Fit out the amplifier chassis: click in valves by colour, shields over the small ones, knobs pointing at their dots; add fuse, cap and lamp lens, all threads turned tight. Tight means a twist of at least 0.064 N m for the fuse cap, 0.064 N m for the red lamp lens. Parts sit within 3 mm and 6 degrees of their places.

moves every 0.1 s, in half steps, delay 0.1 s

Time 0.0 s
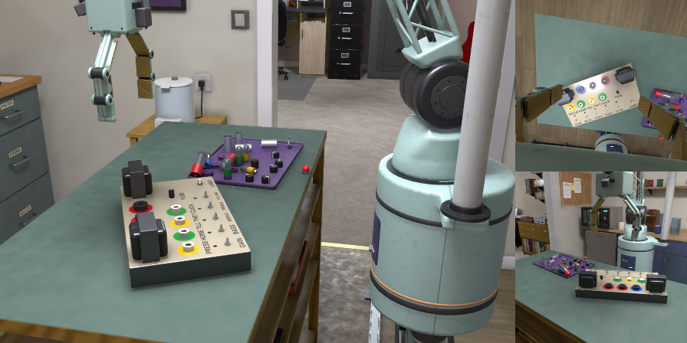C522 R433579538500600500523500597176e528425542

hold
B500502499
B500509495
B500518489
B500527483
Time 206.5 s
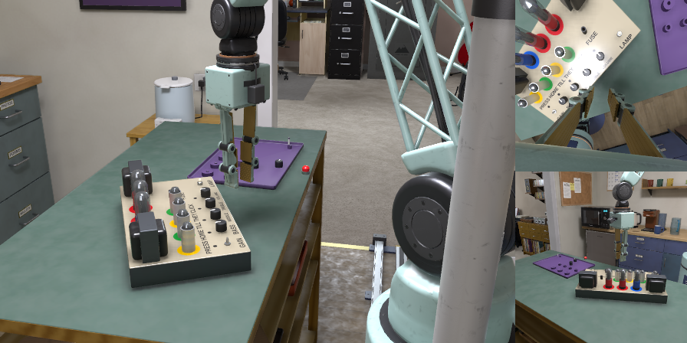C522 R490618547499600498566502575037e531442486

R529504600504492500500
R529502600504494500500
R528504602505494498500
R527506599505494498500
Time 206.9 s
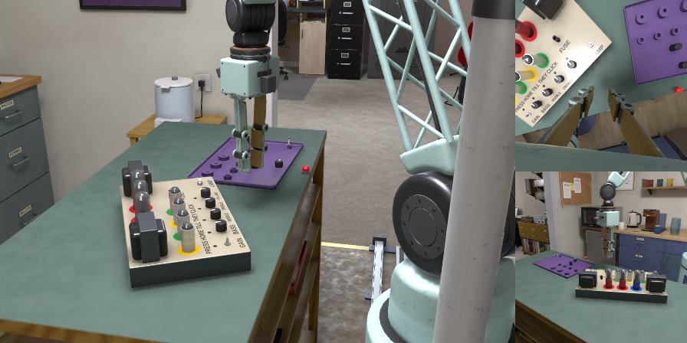C522 R497618569499600498562502579037e533447499

R527508599505492498500
R529508600504492500500
R529508600504494500500
R528510602504494500500
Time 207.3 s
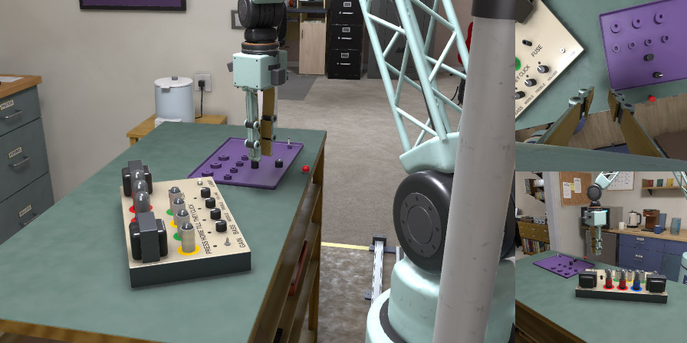C522 R503619590500600498557502582037e535454512

R527514599505492498500
R529516600505492498500
R527520599504494500500
R527526597504494500500
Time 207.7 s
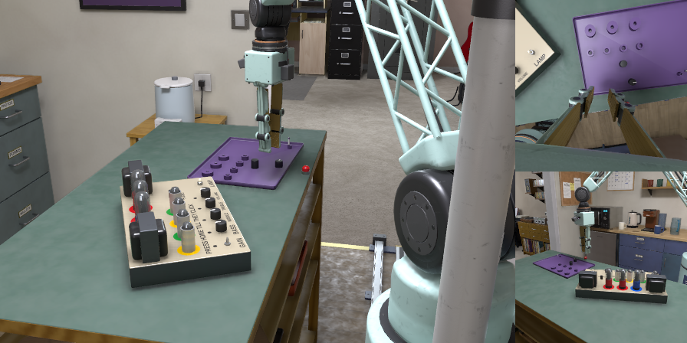C522 R508621609500600498553501585037e537463526

R524536590504494500500
R520546577504494500500
R514550551504494500500
R505546524
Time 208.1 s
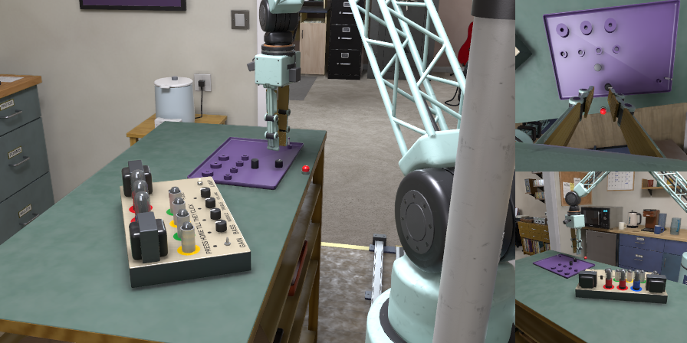C522 R515629632500600498549502587037e539476540

R501534507
R499524502
R500512500
hold
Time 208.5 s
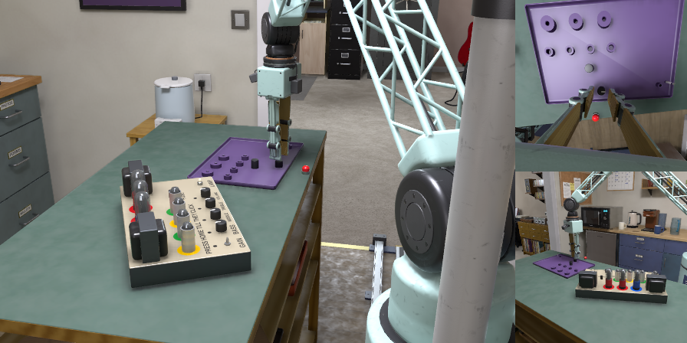C522 R516636635500600499547501588037e539480544

R500500500
hold
hold
hold
R500506500
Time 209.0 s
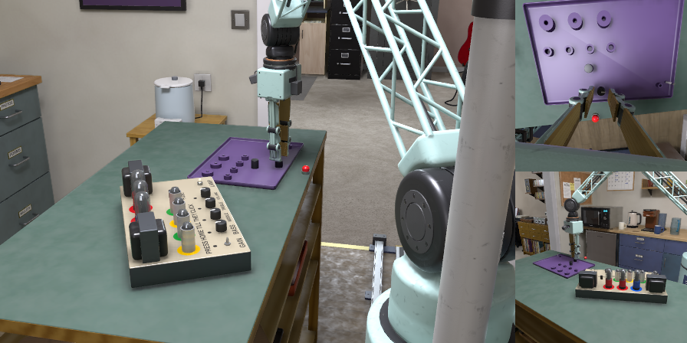C522 R516637635500600500547500588037e539480544

R500514500
R500522500
R500524500
R500518500
